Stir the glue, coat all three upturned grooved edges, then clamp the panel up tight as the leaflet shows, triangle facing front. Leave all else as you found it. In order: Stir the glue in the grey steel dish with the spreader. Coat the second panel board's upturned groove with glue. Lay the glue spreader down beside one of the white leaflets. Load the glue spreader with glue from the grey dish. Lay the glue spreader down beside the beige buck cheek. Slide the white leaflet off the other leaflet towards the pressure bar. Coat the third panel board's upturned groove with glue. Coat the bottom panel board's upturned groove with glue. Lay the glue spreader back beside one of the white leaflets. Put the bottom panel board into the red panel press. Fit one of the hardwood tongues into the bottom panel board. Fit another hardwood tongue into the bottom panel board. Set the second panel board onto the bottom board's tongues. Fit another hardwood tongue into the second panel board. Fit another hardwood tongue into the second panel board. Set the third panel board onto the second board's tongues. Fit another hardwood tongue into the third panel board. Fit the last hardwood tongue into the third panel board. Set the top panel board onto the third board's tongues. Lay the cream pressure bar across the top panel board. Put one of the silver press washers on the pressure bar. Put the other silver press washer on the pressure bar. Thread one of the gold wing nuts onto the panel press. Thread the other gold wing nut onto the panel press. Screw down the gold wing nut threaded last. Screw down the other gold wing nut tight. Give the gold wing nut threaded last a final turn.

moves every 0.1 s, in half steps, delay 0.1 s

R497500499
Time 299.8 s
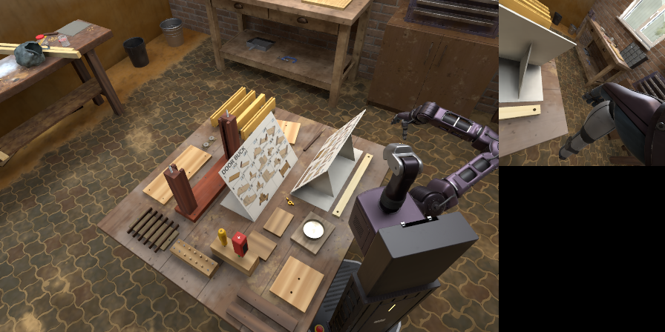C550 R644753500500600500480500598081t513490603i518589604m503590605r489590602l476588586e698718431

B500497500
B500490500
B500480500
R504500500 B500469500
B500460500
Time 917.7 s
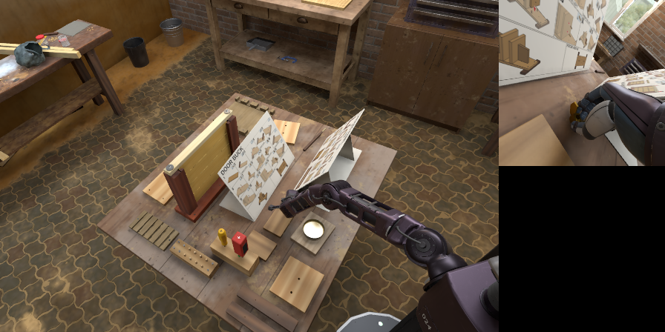C550 R522807446504598518522481596010t513526604i520550605m505546605r492535548l483532546e553717393

Rl501499501
Rt500504499l501499501
Rl501499502
R501506497t500505499
R501502497
R501496497m500496498l501499501
R500488496
R497480493t501507498i499495498
R494470491
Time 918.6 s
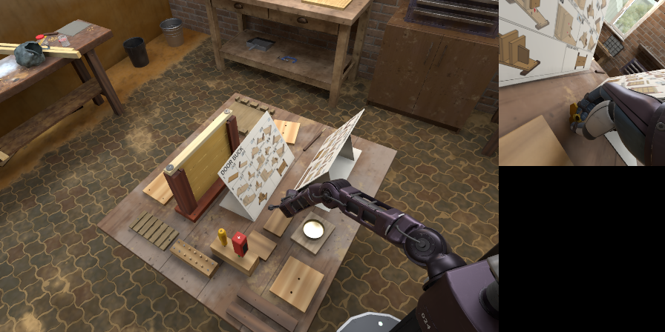C550 R522805446505598518522481596010t512524604i520548605m505545605r492535548l484530549e554714394

R494466490
R494464490i499496499
R491464488
R492470490t501508498
hold
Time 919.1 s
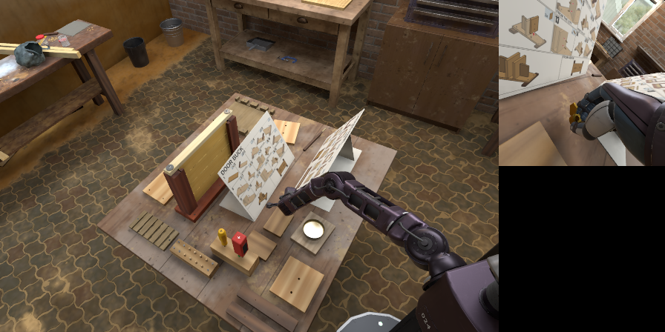C550 R520798444505598519522481596010t513524604i520549605m505545605r492535548l484530549e556709397

hold
R501498497
hold
hold
R468470491498490501500
R435442483498482501500
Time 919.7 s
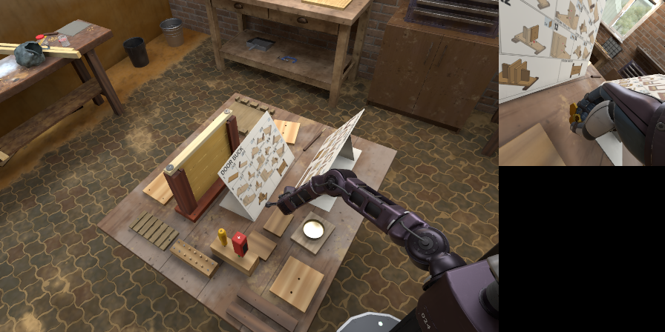C550 R517795443504598518520481596010t513524604i520549605m505545605r492535548l484530549e557707398

R417424475498478501500
R416424473496478500500
R418424473496478500500
R419424470496478500500
R421424465496478500500
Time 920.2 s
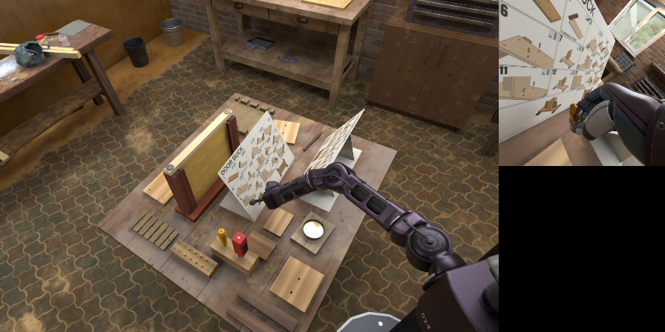C550 R499778438502599516503484599010t513524604i520549605m505545605r492535548l484530549e555702398

R423422460496478500500
R428422456496478500500
R432420454497480499500
R434420449497480499500
R435420446496482500500e467472477
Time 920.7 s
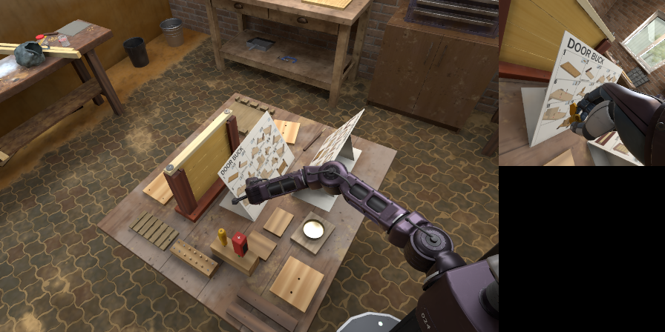C550 R480758428500599512484488598010t513524604i520549605m505545605r492535548l484530549e550697395

R441420444496482500500
R445416443496482500500
R448414439497482499500
R451414438497482499500e467460466
R454414434498482501500e471448464
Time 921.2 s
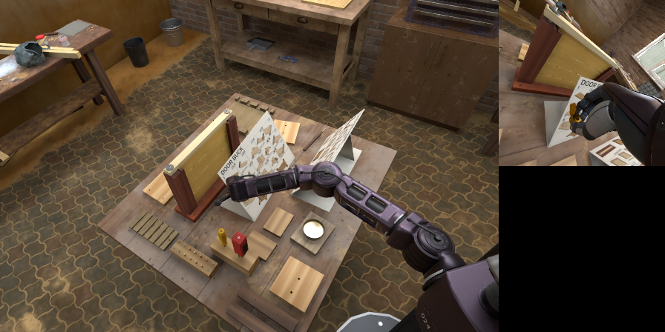C550 R464736412500600508468492594010t513524604i520549605m505545605r492535548l484530549e541688387

R457412435499484503500e474442461
R463410435499484503500e476448462
R468410437500482504500e483454468
R474406440502480510500e496454480
R478410446503482514500e503456486
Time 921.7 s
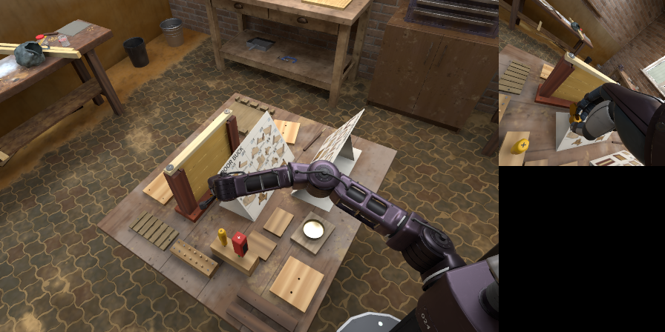C550 R454714396495600507454491588010t513524604i520549605m505545605r492535548l484530549e536675379

R488438466504488509500
R498474486501494504500
hold
hold
hold
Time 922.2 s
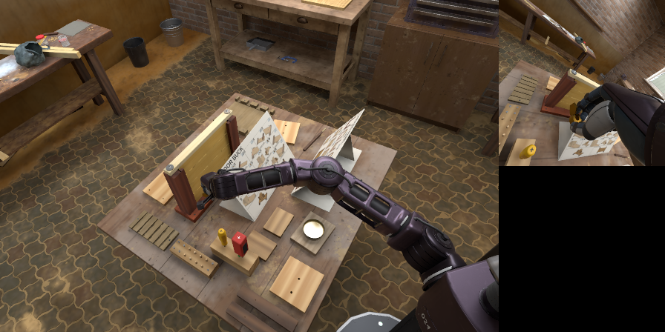C550 R452706392490599508449488585010t513524604i520549605m505545605r492535548l484530549e537671378

R503498497
hold
B498499501
B494497502
B490495504
B486494506
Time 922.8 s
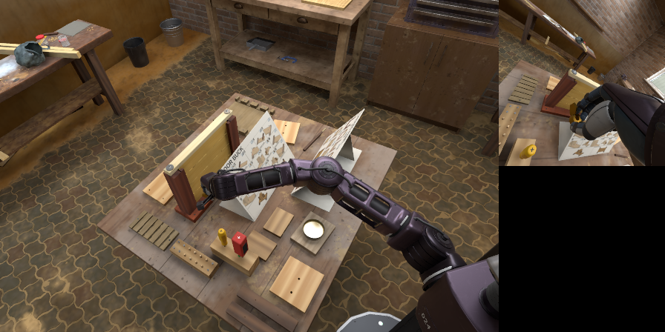C550 R453706392490599508449488585010t513524604i520549605m505545605r492535548l484530549e538671379

B482492508
B478489509
B475487511
B471486512
B467484514
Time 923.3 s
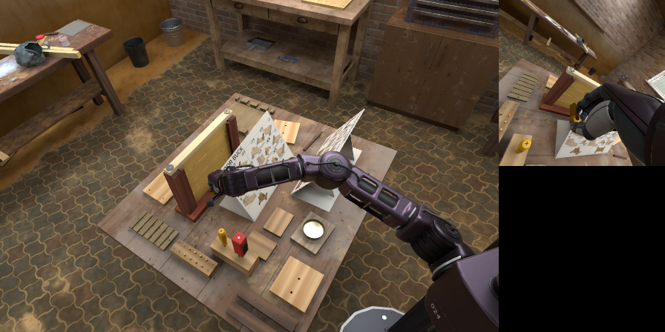C550 R458706394490599508446488584010t513524604i520549605m505545605r492535548l484530549e544671384

B463482515
B460480517
B457479518
B454478519
B451476521
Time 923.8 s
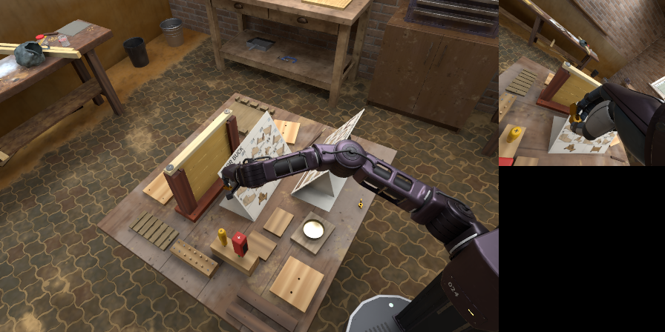C550 R470706400489599507442488580010t513524604i520549605m505545605r492535548l484530549e555671394

B449474522
B445473523
B443472524
B441471525
B439469526
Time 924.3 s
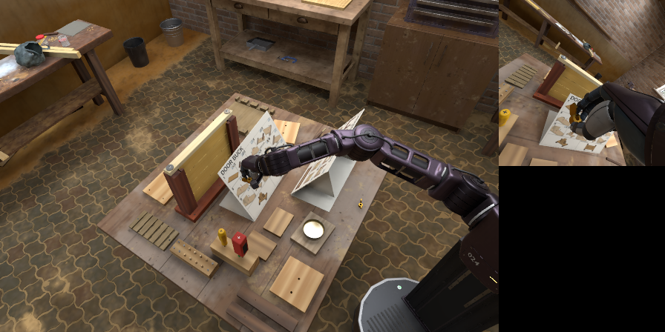C550 R485706407489599506435488575010t513524604i520549605m505545605r492535548l484530549e571671408

B438469526
B436468527
B434467528
B433466528
B433466528
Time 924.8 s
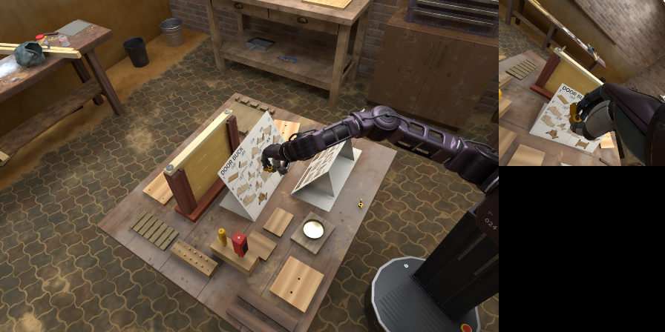C550 R505706420488599505427488567010t513524604i520549605m505545605r492535548l484530549e591671433

B432466529
B431465530
B431465530
B431465529
B431466529
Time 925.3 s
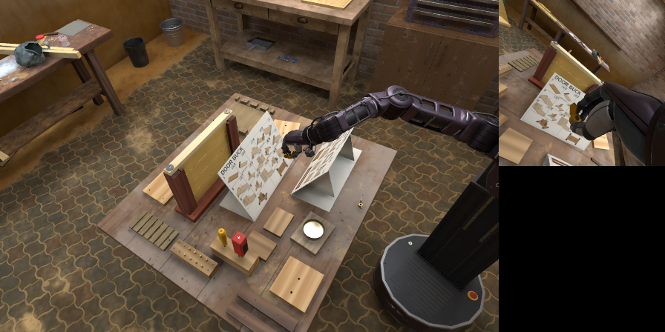C550 R522706434488599504420488559010t513524604i520549605m505545605r492535548l484530549e607671456

B431466529
B433466528
B434467528
B436468527
B437468527
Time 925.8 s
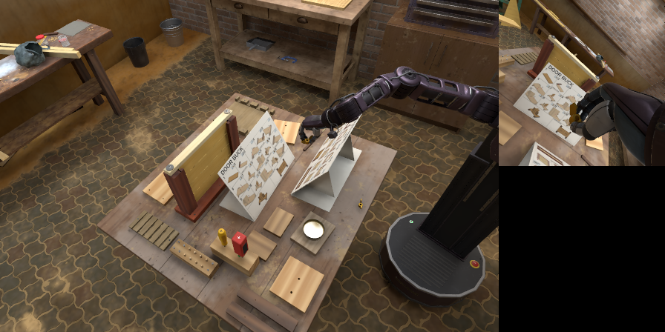C550 R537706449487599503415488551010t513524604i520549605m505545605r492535548l484530549e618671476

B439469526
B440470526
B442471524
B444472523
B447474522
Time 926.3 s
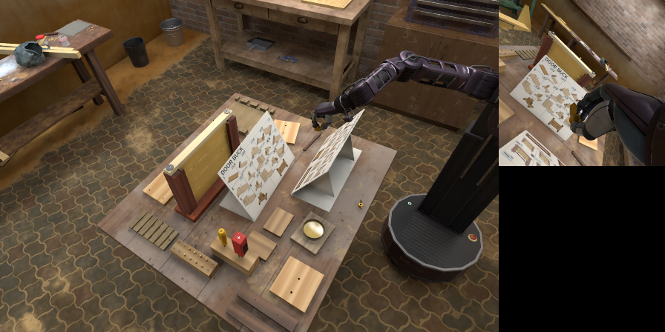C550 R549706465487599501410488543010t513524604i520549605m505545605r492535548l484530549e627671500

B450476521
B453477520
B456478519
B460480517
B463482516
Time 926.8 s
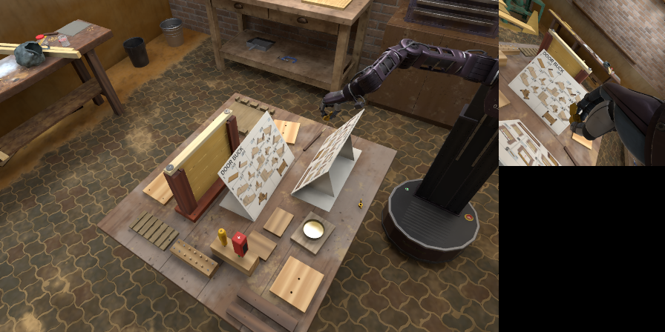C550 R559706479487599500407488535010t513524604i520549605m505545605r492535548l484530549e634671522

B466483514
B469485513
B473487511
B477489510
B481491508
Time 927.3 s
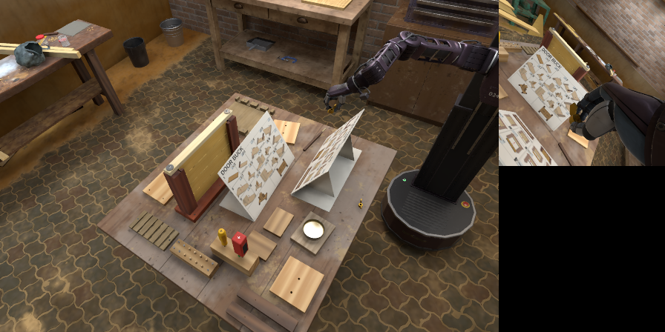C550 R564706488487599500406488531010t513524604i520549605m505545605r492535548l484530549e637671534

B485493506
B489495505
B493497503
hold
hold
